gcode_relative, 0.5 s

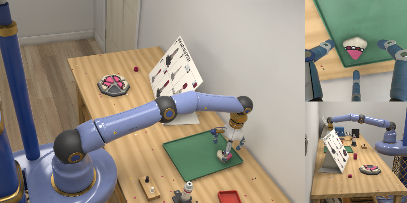R 710 -47 60, 0 0 -100, 67 74 0, 98, tips 0 -57 147, 49 29 147, -49 29 147. Base. Camera -51 -707 1053, 37 67 -64, 91 -40 10

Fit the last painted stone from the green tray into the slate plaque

G91 G1 X-1.0 Y-1.7 Z-6.4 A0.0 B0.0 C0.0 S92.2
M100 (thumb) 0.0 4.1 0.0
M100 (index) -2.7 -1.9 0.0
M100 (middle) 2.4 -1.7 0.1
